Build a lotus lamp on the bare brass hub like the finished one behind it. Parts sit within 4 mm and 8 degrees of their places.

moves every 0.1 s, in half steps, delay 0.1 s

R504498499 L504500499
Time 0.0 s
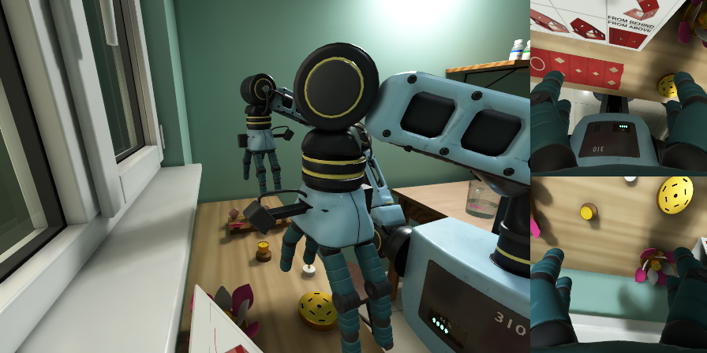C517 R497549398500600500537500407112t519434631i519566631m481566631r481434631e561528423 L517553308500600500463500593112t519566631i519434631m481434631r481566631e584527283

L504498499
R502500500 L504494499
Re499494504 L501490498e498494500
L501486498e498486500
Re503486512 L502482500e500480500
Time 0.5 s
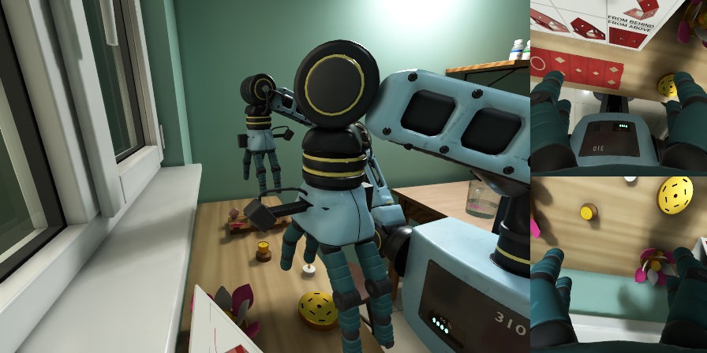C517 R497549399500600500537500407112t519434631i519566631m481566631r481434631e561528424 L517552307500600500463500593112t519566631i519434631m481434631r481566631e584526283

Re503484512 L504478499e500476500
Re503482514 L504472499e500474500
Re504478516 L504468499e498470500
Re504476517 L504464499e498466500
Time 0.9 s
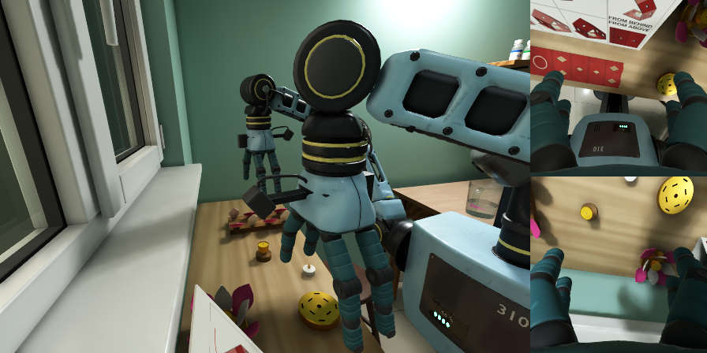C517 R497549399500600500537500407112t519434631i519566631m481566631r481434631e562525425 L517549307500600500463500593112t519566631i519434631m481434631r481566631e584523283

Re504472517 L502460500e498462500
R504500499e503470520 L501456498e498458500
Re503468520 L503454497e498454500
Re503466520 L504450499e498452500
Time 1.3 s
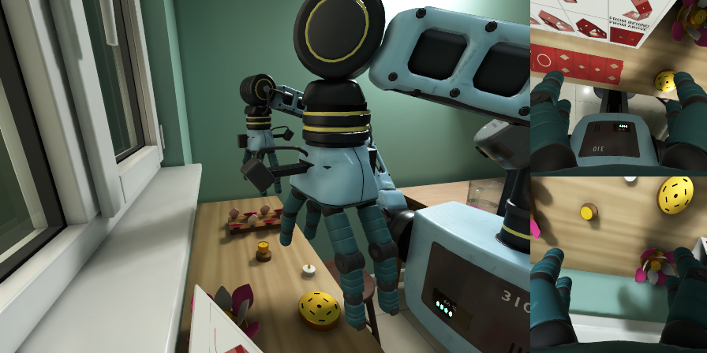C517 R497549399500600500537500407112t519434631i519566631m481566631r481434631e562521428 L517542308500600500463500593112t519566631i519434631m481434631r481566631e584516283

Re501466520 L504448499e498450500
Re500464518 L504446499e498450500
Re500464518 L502446500e496450501
Re498464519 L502444500e496450501
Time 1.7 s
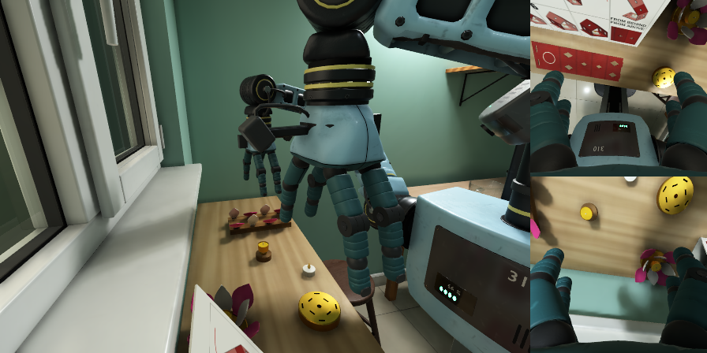C517 R497549399500600500537500407112t519434631i519566631m481566631r481434631e563515432 L517533307500600500463500593112t519566631i519434631m481434631r481566631e584508283

Re498464517 L504442499e497448503
Re497464515 L503442497e497450503
Re497464515 L503442497e497452503
Re497464513 L504444499e497452503
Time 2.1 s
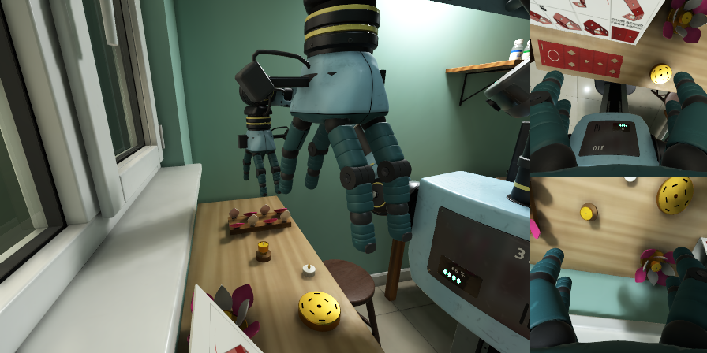C517 R497549399500600500537500407112t519434631i519566631m481566631r481434631e563507435 L517522307500600500463500593112t519566631i519434631m481434631r481566631e583496283

Re497464513 L504444499e497452503
Re497464511 L504446499e496452501
Re497464511 L504448499e496452501
Re495464512 L504450499e498452500
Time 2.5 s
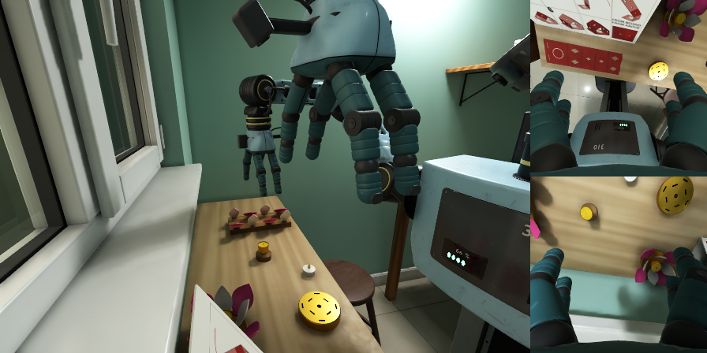C517 R497549399500600500537500407112t519434631i519566631m481566631r481434631e563500438 L517512308500600500463500593112t519566631i519434631m481434631r481566631e583488283

Re494462510 L504454499e500450500
Re494462510 L502456500e502448500
R503496497e494460508 L503460497e503446497
Re494466508 L503462497e501454498
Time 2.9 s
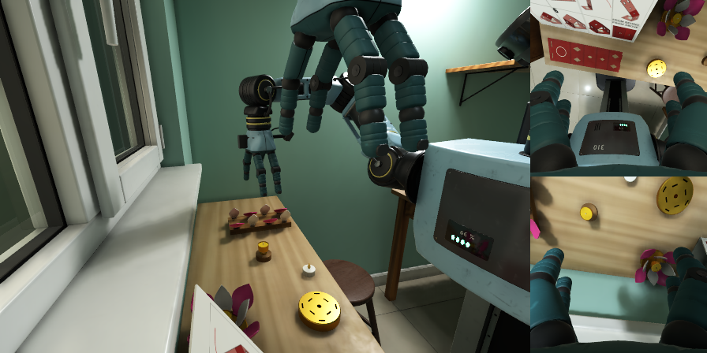C517 R497549399500600500537500407112t519434631i519566631m481566631r481434631e562495439 L517505308500600500463500593112t519566631i519434631m481434631r481566631e583481283

Re495472505 L503468497e500464500
Re495478503 L504472499e498472500
Re497482503 L504476499e498478500
L504480499e498484500
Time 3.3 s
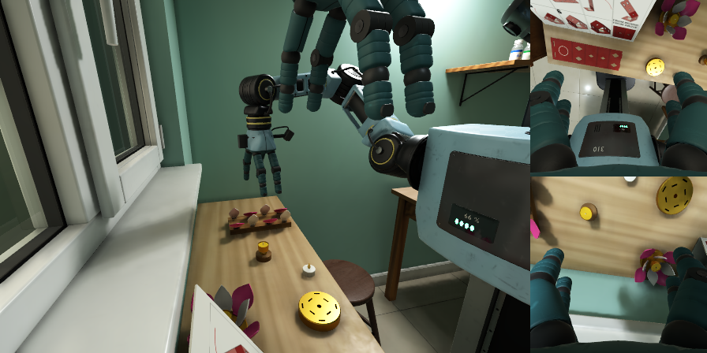C517 R497549398500600500537500407112t519434631i519566631m481566631r481434631e561489440 L517499307500600500463500593112t519566631i519434631m481434631r481566631e584472283

L504484499e497488503
hold
hold
hold
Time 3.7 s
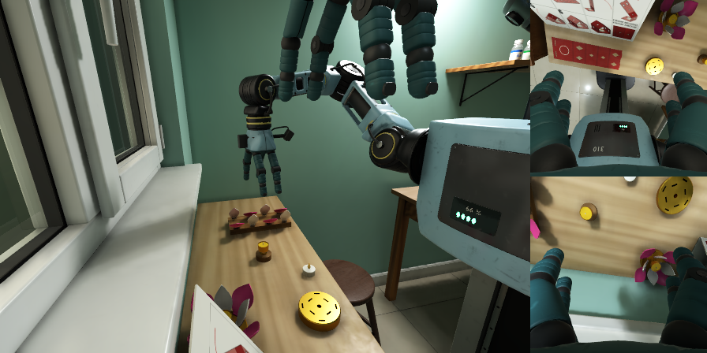C517 R497549398500600500537500407112t519434631i519566631m481566631r481434631e561488440 L517497308500600500463500593112t519566631i519434631m481434631r481566631e584471283

R502496500 L503498497
B495495498
B486485493
B476474487
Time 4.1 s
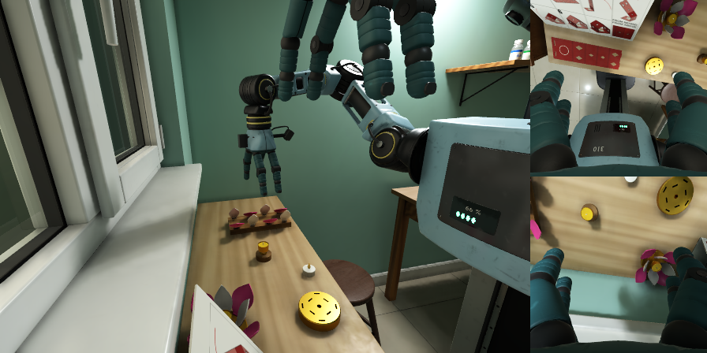C517 R498549401501600501536500407112t519434631i519566631m481566631r481434631e563488444 L517497310501600501463500593112t519566631i519434631m481434631r481566631e585471287

B468466483
B463462481
B463463481
B469468484
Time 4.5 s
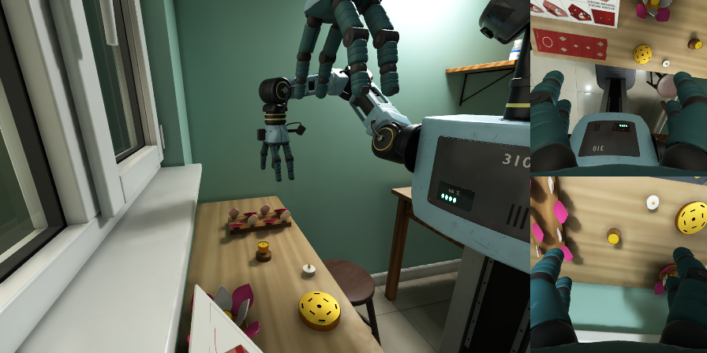C517 R512549431500600499531499405112t519434631i519566631m481566631r481434631e578488467 L526496339500600499469501595112t519566631i519434631m481434631r481566631e591471309

B478476488
B488487494
hold
hold
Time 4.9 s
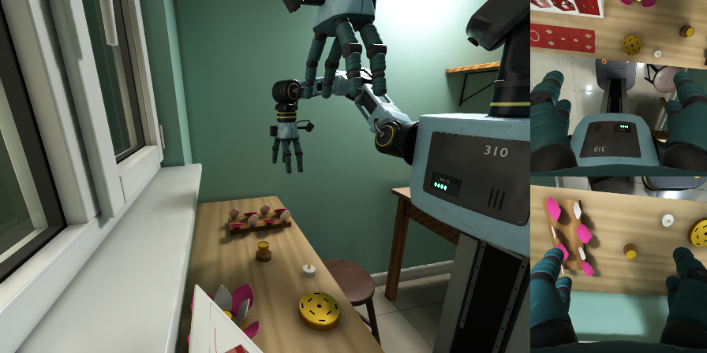C517 R517549441500600500529500404112t519434631i519566631m481566631r481434631e584487477 L529496349500600500471500596112t519566631i519434631m481434631r481566631e593471317

hold
hold
hold
hold
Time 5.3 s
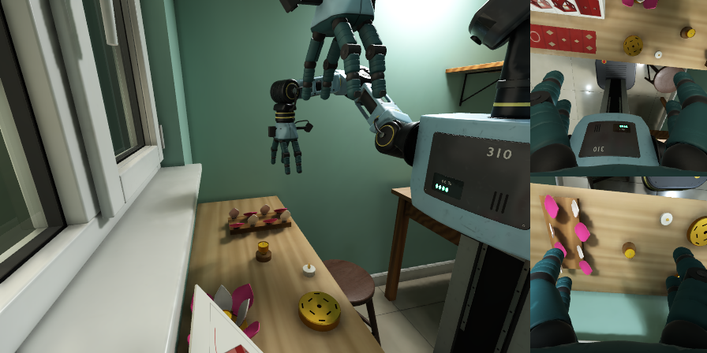C517 R516549440500600500529500404112t519434631i519566631m481566631r481434631e584488476 L529497348500600500471500596112t519566631i519434631m481434631r481566631e593471318

hold
hold
hold
hold
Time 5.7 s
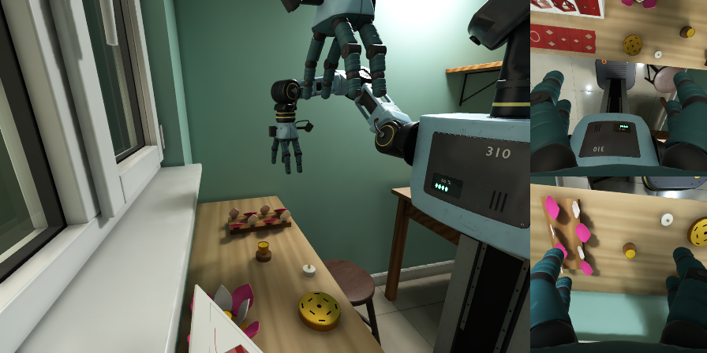C517 R516549440500600500529500404112t519434631i519566631m481566631r481434631e584488476 L529497347500600500471500596112t519566631i519434631m481434631r481566631e593471318

hold
R495510495500496500500t500507500i500493500m500493500r500507500
R483526488500490500500t500512500i500488500m500488500r500512500
R452558471500478500500t500511500
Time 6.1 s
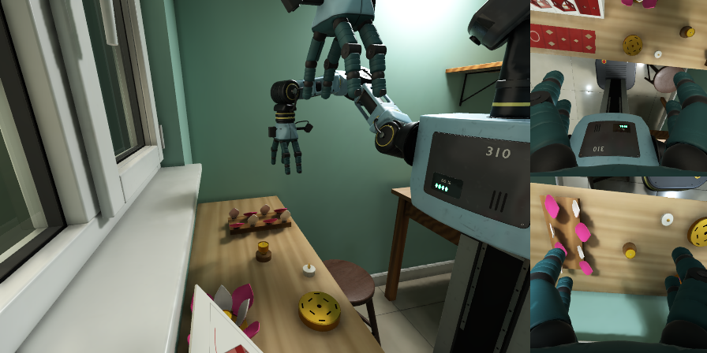C517 R516550440500600500530500405108t519438631i519563632m481563632r481437632e583488476 L529497348500600500471500596112t519566631i519434631m481434631r481566631e593471318

R423588455500466502500t500511499i500489499m500489499r500511499
R405612447500456502500t500511500i500489500m500489500r500511500
R405622447499456502500t500511500i500489500m500489500r500511500 L501500498
R430626457499466502500t500512500i500488500m500488500r500512500
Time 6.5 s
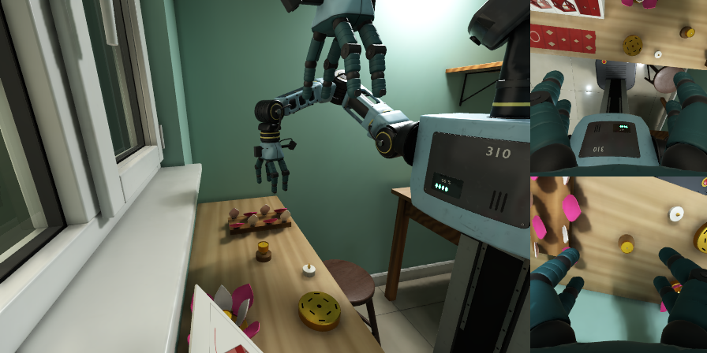C517 R502565433501600501549500413080t519453631i519549631m481549631r481451631e568490473 L528497348500600500471500596112t519566631i519434631m481434631r481566631e593471318

R458626471497478505500t500512500i500489500m500489500r500511500
R482622486t500512500i500489500m500489500r500511500
R497614495t500510500i500488500m500488500r500512500
R502588500t500505500i500494500m500494500r500506500
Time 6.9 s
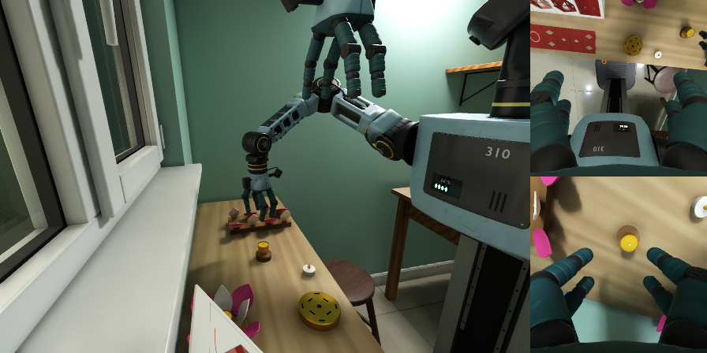C517 R495587429501600500560500420053t519467631i519536631m481536631r481464631e553496466 L529497348500600500471500596112t519566631i519434631m481434631r481566631e593471318

R502560500t500503500i500495500m500495500r500505500
R502530500500500502500t500503499i500495499m500495499r500505499
Rt500510498i500486497m500486497r500514497
Rt500504499i500495499m500495499r500505499
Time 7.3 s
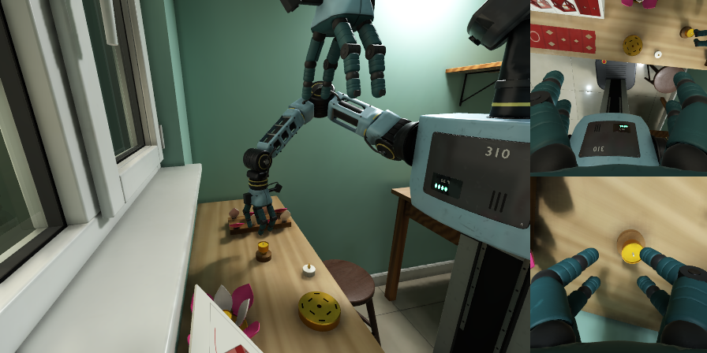C517 R494598429500600500560500420040t519472631i519529631m481529631r481471631e548500464 L528497348500600500471500596112t519566631i519434631m481434631r481566631e593471318

Rt500498501i500501501m500501501r500499501
Ri500505501m500505501r500495501
Rt500496501
hold
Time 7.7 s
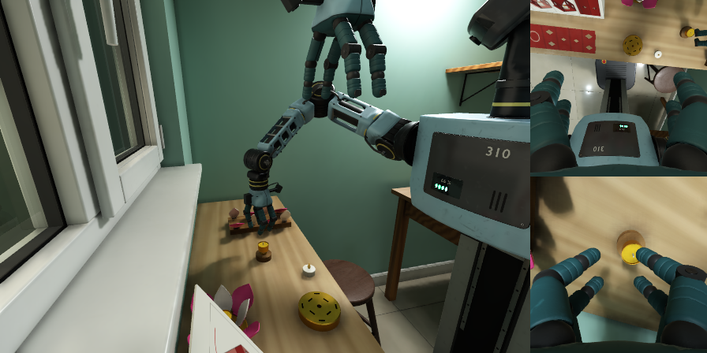C517 R494598429500600500560500420039t519472631i519527631m481527631r481473631e548500464 L529497348500600500471500596112t519566631i519434631m481434631r481566631e593471318

hold
R503496497
hold
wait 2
R508506490t500504500i500496500m500496500r500504500
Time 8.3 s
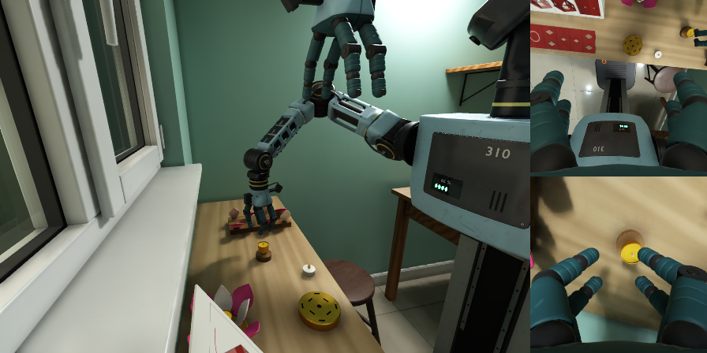C517 R495598428500600500560500420040t519472631i519528631m481528631r481472631e548500464 L529497348500600500471500596112t519566631i519434631m481434631r481566631e593471318

R512516483t500509498i500488497m500488497r500512497
R515532476t500503500i500497500m500497500r500503500
R515544476t500510497i500486496m500486496r500514496
R514552480t500498500i500503501m500503501r500497501
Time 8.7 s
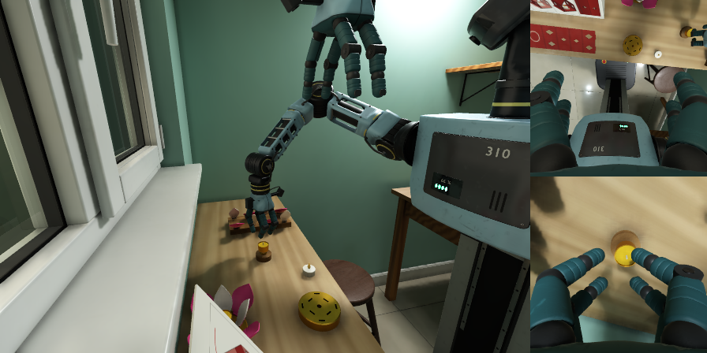C517 R496603425500600500560500420026t519479630i519520630m481520630r481480630e546500461 L529497348500600500471500596112t519566631i519434631m481434631r481566631e593471318

R511552487t500497500
R506542492t500495502i500507502m500507502r500493502
R503532497
hold
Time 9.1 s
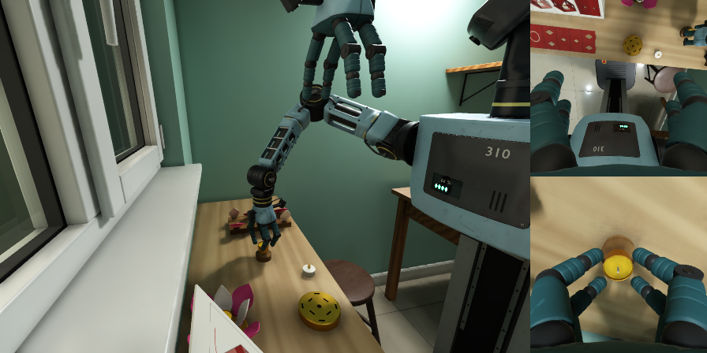C517 R497610423500600500560500420031t519476631i519523631m481523631r481477631e542503458 L529497348500600500471500596112t519566631i519434631m481434631r481566631e593471318

R502506500500500500500
hold
hold
Rt500506499i500496500m500496500r500504500
hold
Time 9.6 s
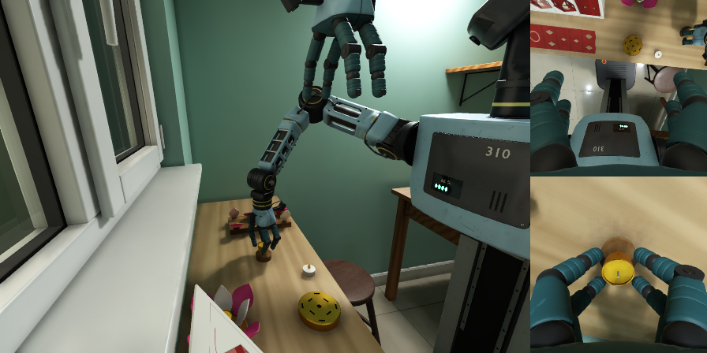C517 R497612424500600500560500420031t519476631i519524631m481524631r481476631e541504458 L529497348500600500471500596112t519566631i519434631m481434631r481566631e593471318

Rt500505500i500496500m500496500r500504500
Rt500504500i500496500m500496500r500504500
Rt500504500i500496500m500496500r500504500
Rt500505500i500496500m500496500r500504500
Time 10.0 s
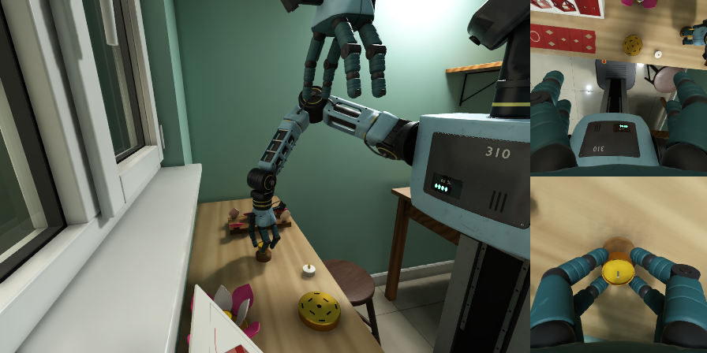C517 R497612424500600500560500420020t519483631i519519631m481519631r481481631e541504458 L529497348500600500471500596112t519566631i519434631m481434631r481566631e593471318

Rt500504500i500496500m500496500r500504500
Rt500499500i500496500m500501500r500504500
Rt500501500i500499500m500498500r500501500
Rt500504498i500495498m500493498r500506498
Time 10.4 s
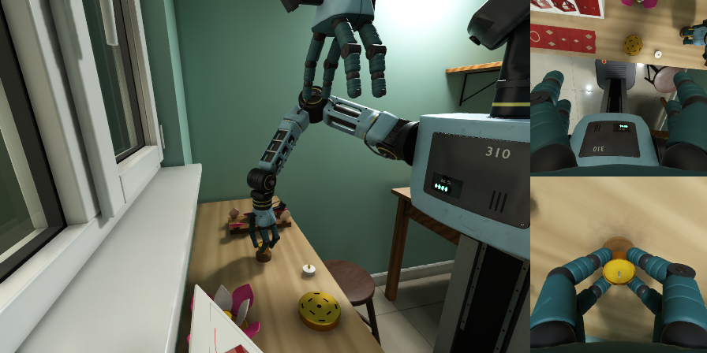C517 R497612424500600500560500420014t519486631i519516631m481517631r481484631e541504458 L529497348500600500471500596112t519566631i519434631m481434631r481566631e593471318

hold
Ri500495498
hold
hold
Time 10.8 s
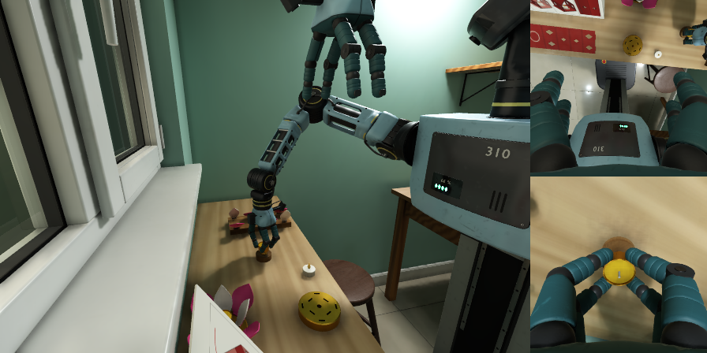C517 R497612424500600500560500420012t519487630i519515630m481516631r481484631e541504458 L529497348500600500471500596112t519566631i519434631m481434631r481566631e593471318

R504478499
R504456499500498500500
R505426495500494500500
R508404490500488500500
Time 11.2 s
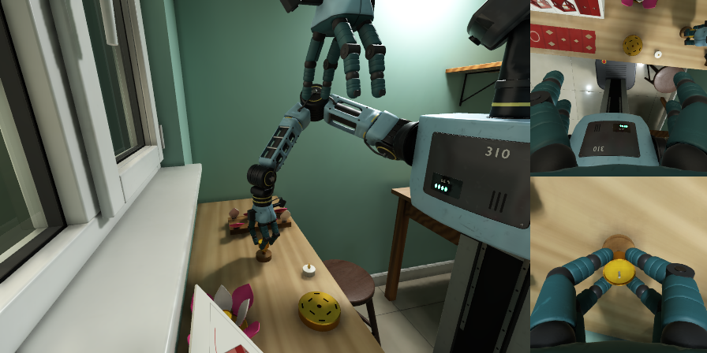C517 R497606423500600500561500421012t519487630i519515630m481516631r481484631e544501459 L528497348500600500471500596112t519566631i519434631m481434631r481566631e593471318

R517390475500476500500
R525390461500468500500e535466516
R530414456500466500500
R528442456500470498500
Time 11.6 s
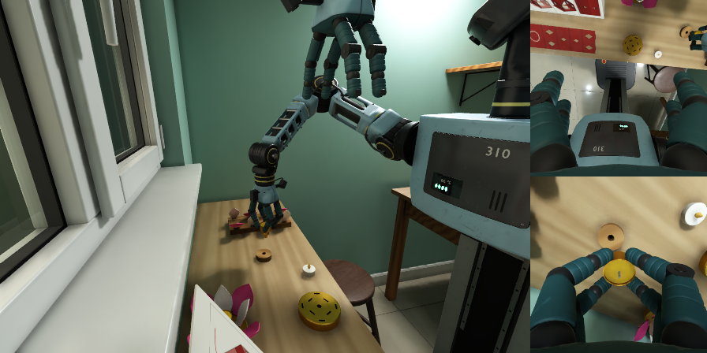C517 R500588418499600500573500431012t519487630i519515630m481516631r481484631e551495462 L529497348500600500471500596112t519566631i519434631m481434631r481566631e593471317

R520470471501480498500
R511486485
R505494495500496500500
hold
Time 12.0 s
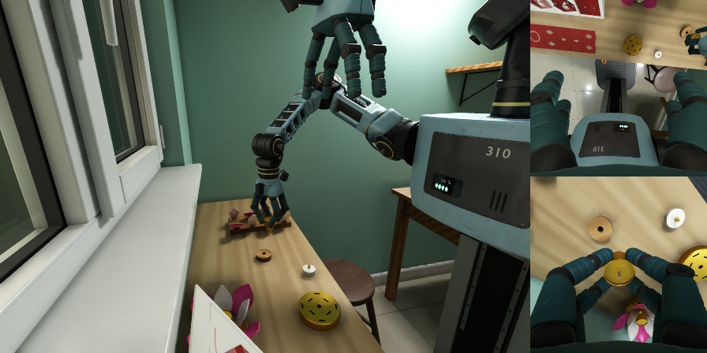C517 R503584414500600500579500438012t519487630i519515630m481516631r481484631e551493462 L528497348500600500471500596112t519566631i519434631m481434631r481566631e593471318

hold
hold
R502498501
R500496508500502500500
R499492523500504500500
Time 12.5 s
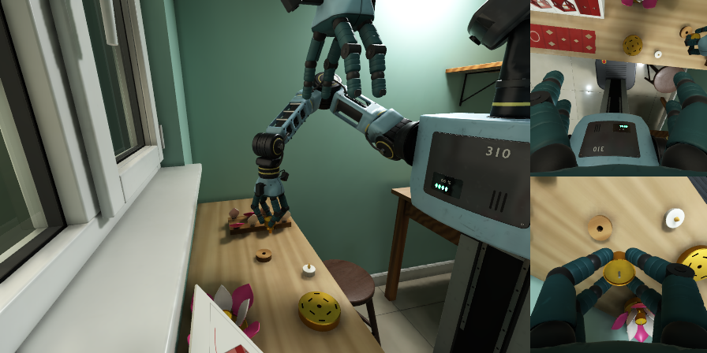C517 R503584415500600500579500438012t519487630i519515630m481516631r481484631e552493462 L529497348500600500471500596112t519566631i519434631m481434631r481566631e593471318

R497486540500508500500
R498482558500510500500t500502500m500493498r500506498
R500482574502512500500
R506484583502514500500
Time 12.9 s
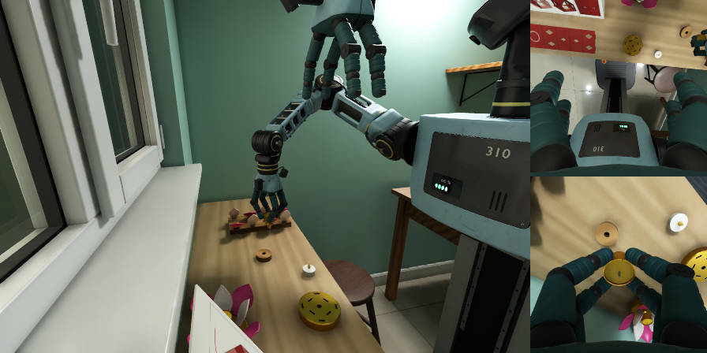C517 R502582421500600499576500435012t519487630i519515630m481516631r481484631e555494466 L529497348500600500471500596112t519566631i519434631m481434631r481566631e593471318

R515492585502516500500
R527506578500512500500e552544559
R534520555e545578565
R535528524502500500500e532610562
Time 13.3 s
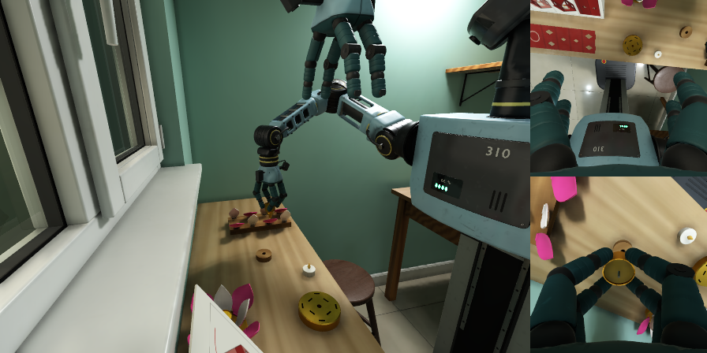C517 R504582437500600499570499429012t519487631i519515630m481516631r481484631e566502479 L529497348500600500471500596112t519566631i519434631m481434631r481566631e593471317

R529528501502496500500e518632549
R522522488502494501500e509642535
R517516486502494501500e502622518
R516514480502492501500e499590502
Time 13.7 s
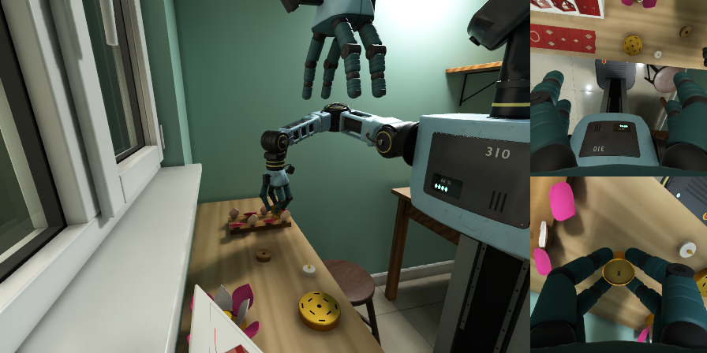C517 R509586438500600499572499430012t519487631i519515630m481516631r481484631e568525485 L528497348500600500471500596112t519566631i519434631m481434631r481566631e593471318

R518516471500488500500e491562496
R520520454500482500500e481546490
R521522435500476500500e471546482
R521522417500468500500e459544475
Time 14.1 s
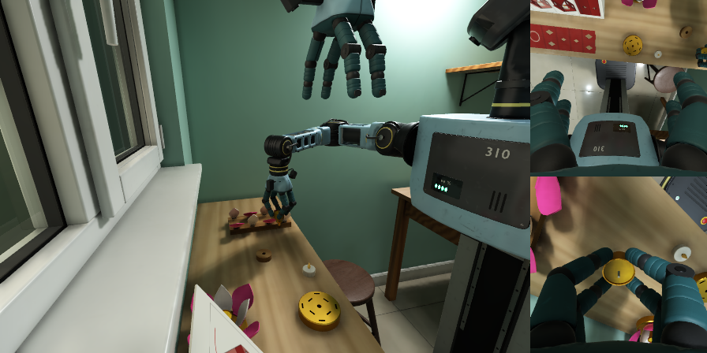C517 R511589433500600499576500435012t519487631i519515630m481516631r481484631e567532485 L529497348500600500471500596112t519566631i519434631m481434631r481566631e593471318

R522516404500460500500e446538464
R523510391500452500500e436528456
R526502387500444500500e429520447
R526494387498440500500e428506441
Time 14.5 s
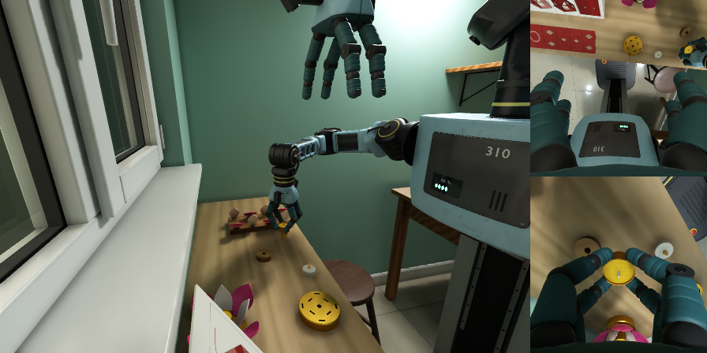C517 R514593415500600500590500457012t519487631i519515630m481516631r481484631e555540477 L529497348500600500471500596112t519566631i519434631m481434631r481566631e593471318

R525486393498438500500e432490442
R523482402498438500500e436478441
R521480417500440500500e443466444
R518478432500444500500e453456452
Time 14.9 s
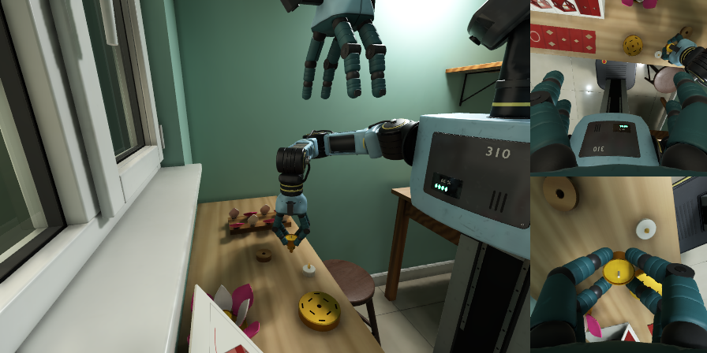C517 R518591399500600499599500489012t519487631i519515630m481516631r481484631e546539470 L529497348500600500471500596112t519566631i519434631m481434631r481566631e593471318

R514478447498450500500e466456461
R509480463498456500500e477458473
R504482474498464500500e483462480
R502484483500472500500e490470486
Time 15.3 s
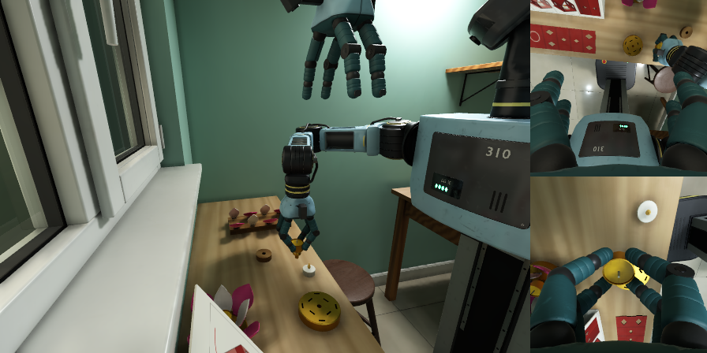C517 R520588388500600499598500520012t519487631i519515630m481516631r481484631e539532462 L529497348500600500471500596112t519566631i519434631m481434631r481566631e593471318

R502488489500482500500e494480491
R501492494500490500500e497488495
hold
hold
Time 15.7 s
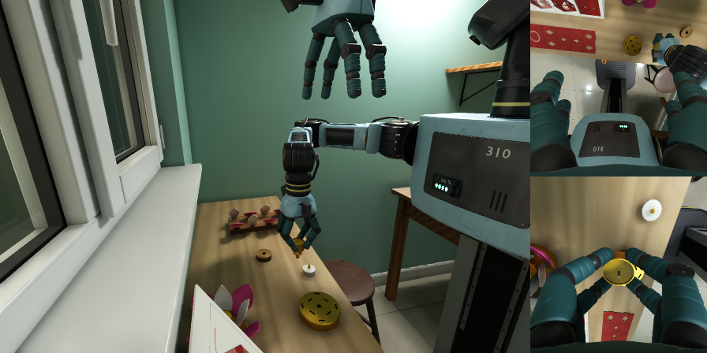C517 R519586386500600499594500534012t519487631i519515630m481516631r481484631e538527460 L529497348500600500471500596112t519566631i519434631m481434631r481566631e593470318

hold
R504486499
R504474499
R502468500
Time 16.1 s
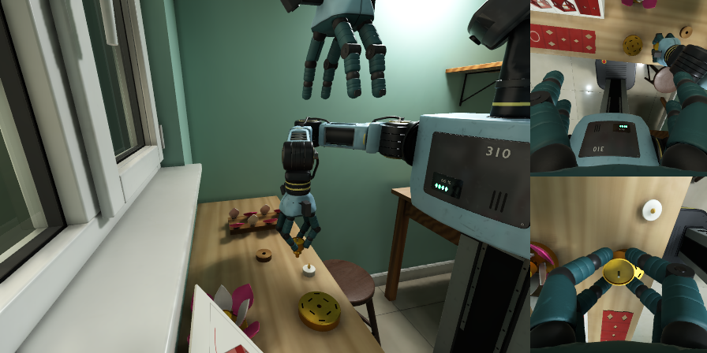C517 R520585386501600499594500534012t519487631i519515630m481516631r481484631e538527460 L529497348500600500471500596112t519566631i519434631m481434631r481566631e593470318

R503470497500498500500
R508478492500490500500
R516490480500478500500
R533502457500452500500t499503499i501497499m501494497r501506497
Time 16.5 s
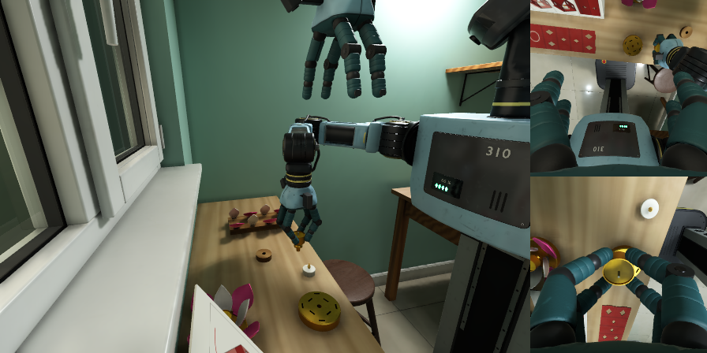C517 R520580385501600499592500539012t519487631i519515630m481516631r481484631e537525460 L529497348500600500471500596112t519566631i519434631m481434631r481566631e593470318

R550516434500424500500
R563546419500404500500
R567576414498398500500e465528416
R558598426498412500500
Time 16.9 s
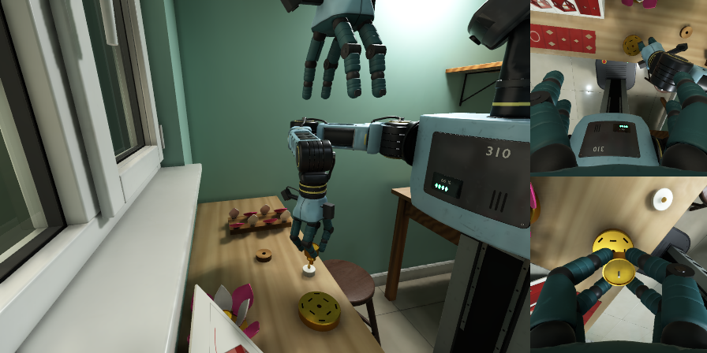C517 R529587372501600500562499579012t519487631i519515630m481516630r481485630e531528448 L529497348500600500471500596112t519566631i519434631m481434631r481566631e593471318

R544600444498434500500
R527582469498460500500
R515554486
R507528496
